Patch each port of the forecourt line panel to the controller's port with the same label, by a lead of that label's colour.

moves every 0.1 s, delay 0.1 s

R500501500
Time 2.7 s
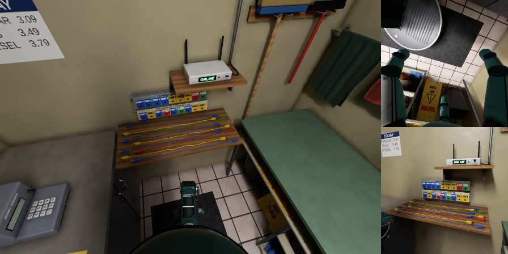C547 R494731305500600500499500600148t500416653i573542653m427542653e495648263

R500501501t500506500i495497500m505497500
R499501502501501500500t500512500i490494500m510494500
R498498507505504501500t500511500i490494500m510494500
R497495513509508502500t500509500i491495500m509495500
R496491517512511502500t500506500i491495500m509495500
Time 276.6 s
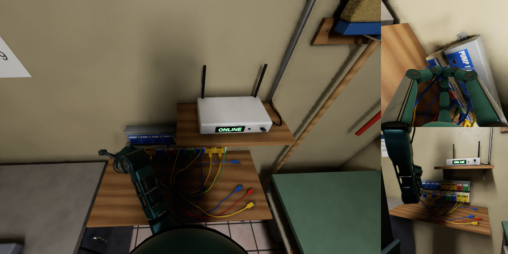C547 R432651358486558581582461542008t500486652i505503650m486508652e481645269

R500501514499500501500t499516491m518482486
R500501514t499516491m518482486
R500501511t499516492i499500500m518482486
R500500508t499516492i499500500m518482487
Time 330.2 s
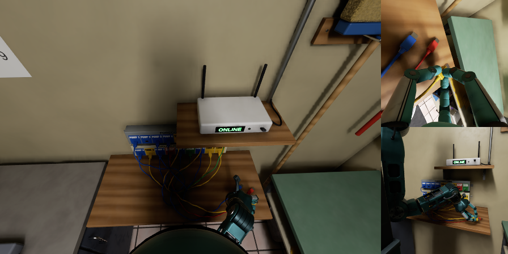C547 R563682311569568524560464429008t500484652i503502650m486508652e489649237

R500501500m508493495
Ri500499500m508493495
Rt500508496i498498499m509492494
R499499500500499499500t500513493i493495495m514488490
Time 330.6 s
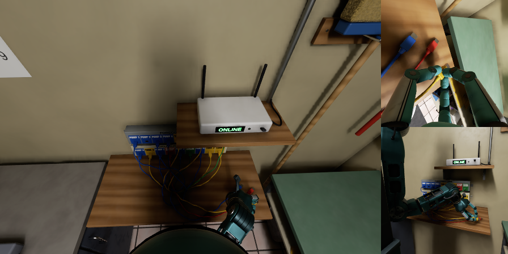C547 R563682311569568524560464429008t500484652i504502650m486508652e490649237

R497495500501497498500i492495495m515488490
R493488499502493495500i493495495m515488490
R490482498504489492500m515487490
R487479497505487491500t499513493i494495496m515487490
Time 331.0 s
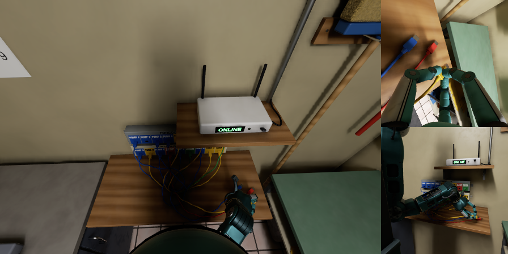C547 R561678310570564530563462433006t500485651i503502650m486508652e488649235

R486477497505486491500i494496496m515487490
R484476499506485491500i494496496m515487489
R483475501506484491500t499513493i494496496m515487489
R481476502506483492500t499513493i495496496m515486489
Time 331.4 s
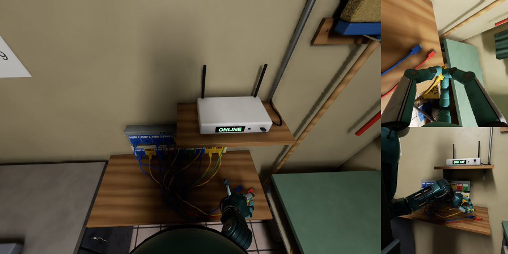C547 R555667311570552549571458443006t500485651i503502650m486508652e481648230

R479477504506483493500t499513493i495496497m515486490
R476477507506483494500t499514493i495496497m515486489
R474478510506483495500t499514493i495496497m515486489
R471480513506482496500t499514493i496496497m515486489
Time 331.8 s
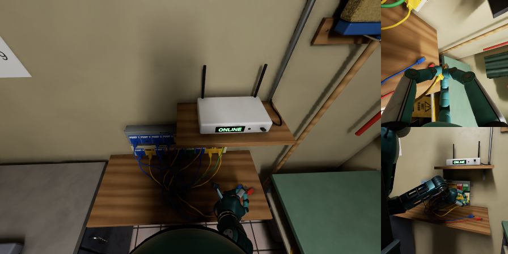C547 R545657313560541569579455458006t500485651i503502650m486508652e476646227

R469482517505481497500i496496497m515486489
R466485521505481498500t499514493i496496498m515486489
R464488525504481498500t499515492i495496497m516485488
R462492529503481499500t499514492i497497498m515485489
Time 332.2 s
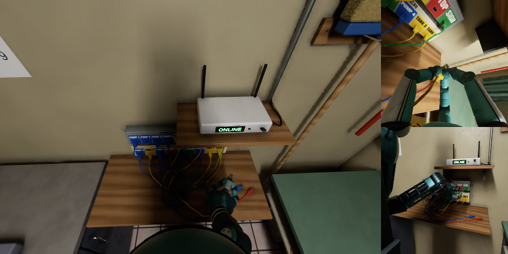C547 R532649321541533585585454476006t500485651i503502650m486508652e477646227

R461495532503481499500t499514492i497497498m515485489
R461499535502482500500t499515492i496496497m516484488
R461503538501483500500t499517491i493495496m518483486
R462506541500484501500t499519489i491494494m520482484
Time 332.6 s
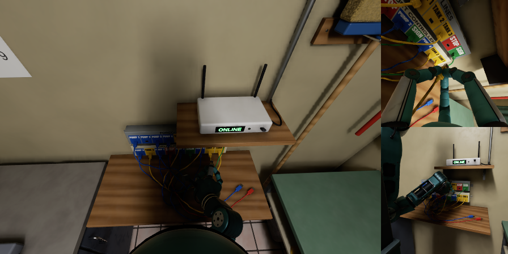C547 R515647335519530594588453497006t500485651i503502650m486508652e485648229

R464509541500485501500t499520488i490493493m521481482
R468511541500487500500t499520488i491493493m521481482
R473511539499489500500t499519489i491494494m521481483
R483508529499493500500t499519489i492494494m521481483
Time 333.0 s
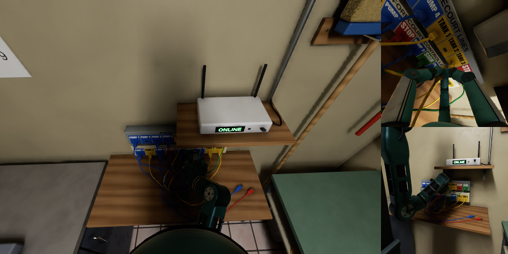C547 R500650352500530596587453514005t500485651i502501650m487508651e494650240

R492505517t499519489i492494494m521481483
R498504506500499500500t500514493i485491488m520489488
Rt500511495i489493491m516491491
hold
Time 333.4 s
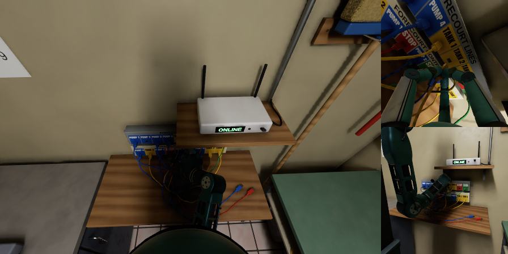C547 R497652358495530595586453519005t500485651i502501649m486508652e497650247

hold
Rt500512494
R500501501
R500501503
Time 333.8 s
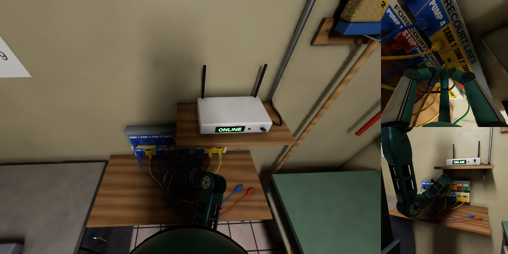C547 R497652358495530595586453519005t500484652i501501649m486508652e497650248

R500500506
R500500511
R500500514501500499500
R500500514
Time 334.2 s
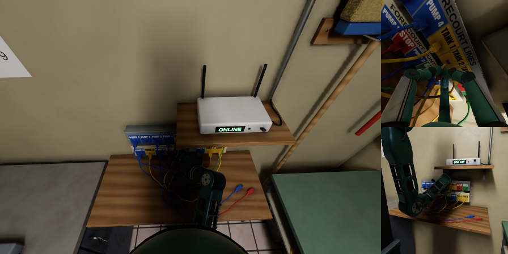C547 R497651362495530595586453519005t500484652i501501649m486508652e497650250

R500501511
R500500508
R500500506
Rt500513494i489494492m517490490
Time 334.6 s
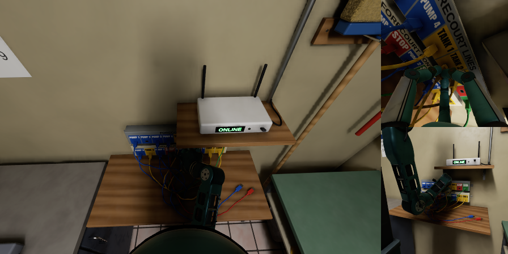C547 R497651366496530595586452519005t500484652i501500648m486508652e498649254

Rt500515492i487493490m520489488
Rt500517491i485491488m522487486
Rt500518491m523487485
hold
R500501505
R500500507
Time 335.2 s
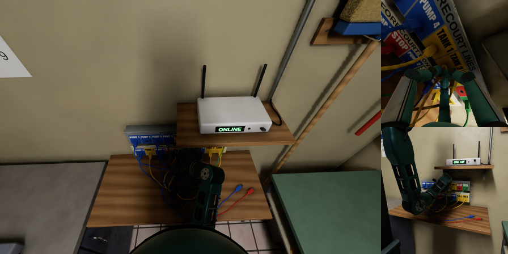C547 R497651366496530595586452519004t500485652i500500648m486508652e498649255

R500499509
R500499510
R500500512
R500501511
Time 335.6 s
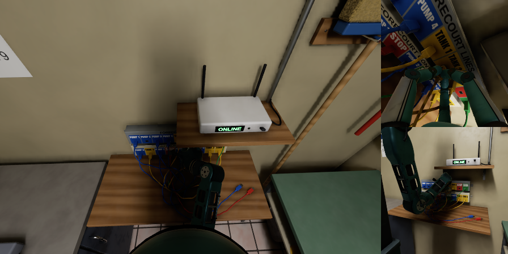C547 R497650368496530595586453519004t500485651i500500648m486508651e499649257

R500501510
hold
hold
hold
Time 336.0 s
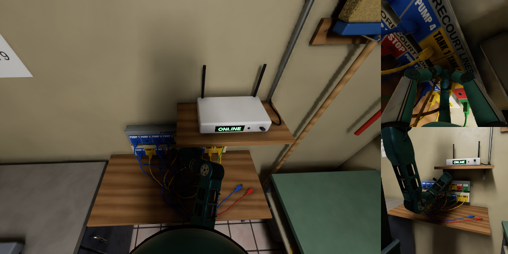C547 R497650369496530595586453519005t500485651i499499647m487508651e499649259

R500502504t500515491i489494491m520488487
R500502500t500507496i501500499m511494494
R500502499t500497500i515508504m499500500
R500503497t500494501i519511505m495503501
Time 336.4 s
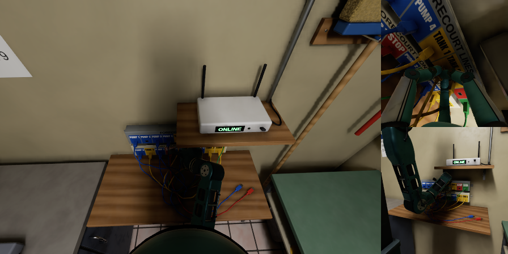C547 R497650368496530595586452519005t500484651i499500647m486508651e499649257

R501505492504500500500t500494501i518510505m494503501
R502508487508501501500i510506503m495503501
R503510485510501501500i503502501m496502501
R502510485510501501500t500503500i498499500m501500500
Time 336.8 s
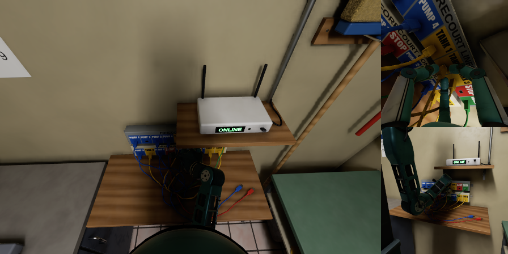C547 R497651365496525597586452516026t500478652i518510652m482510652e498649251

R502509488510501500500t500505500i496497500m503498500
R502507491509501500500t500505500m504498500
R501505496506500500500t500505500i496498500m503498500
Rt500505500i496497500m503498500
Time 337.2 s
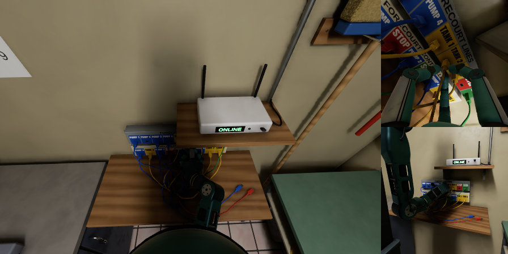C547 R498654360497511599586450508019t500482652i515509653m485509652e495650242

Rt500505500i496497500m503498501
Rt500505500i495497500m503498501
Rt500505500i495497500m504498500
Rt500505500i495497500m505497500
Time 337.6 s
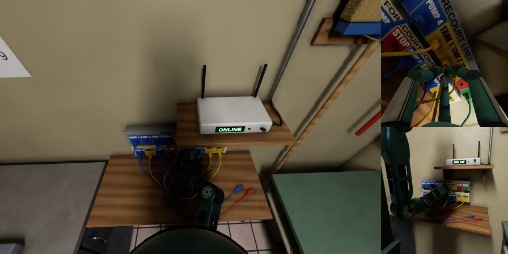C547 R498654360497509600586450507008t500488652i511506653m489506653e495650241

R500501500t500505500i494497499m505497500
Rt500506499i493496499m504497500
Rt500502499i497498499m505497500
Rm506497499
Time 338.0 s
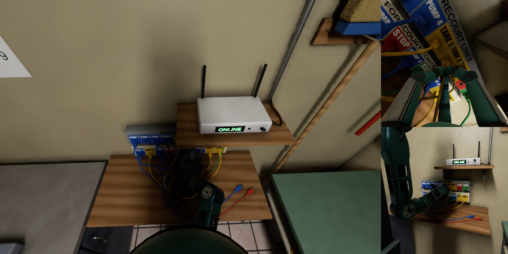C547 R498654360497509600586450507002t500491654i509505655m493504653e495650241

Rt500507497i491495496m506497497
Rt500515493i482490489m514492490
Rt500522488i474485481m522487482
Rt500523486i471483478m526485479
